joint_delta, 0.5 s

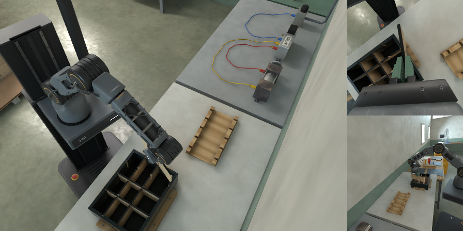R joints -11 41 82 10 88 16, 486 113 1042, -53 8 -84, 14 99 0, 5. Torso joints 577. Base. Camera 886 -161 1933, -43 40 -81, 68 73 0

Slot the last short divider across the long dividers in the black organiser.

R504489534388473327495 B500500500
